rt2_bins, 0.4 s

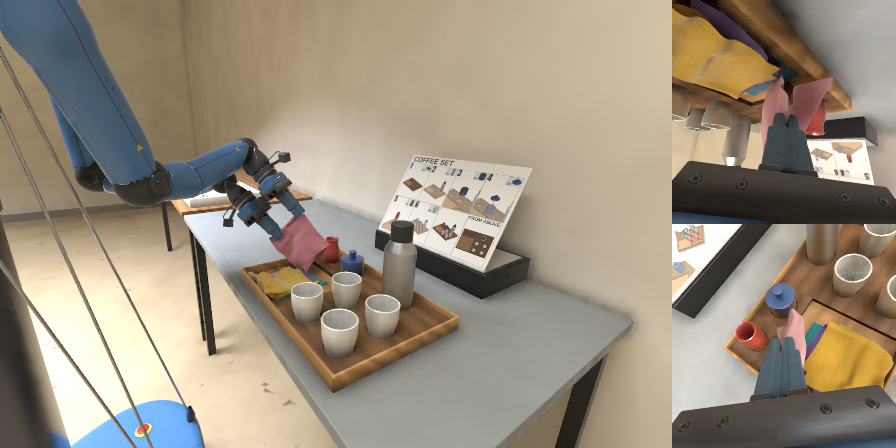R 557 -59 997, 50 -47 -73, -73 -69 -5, 2. L 515 -7 920, 53 -51 -68, 73 68 6, 2. Base. Camera 172 -850 1233, 52 80 -30, 84 -54 2

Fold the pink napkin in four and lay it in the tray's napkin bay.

0 121 108 116 136 132 120 253 122 113 117 136 131 120 255 128 128 128
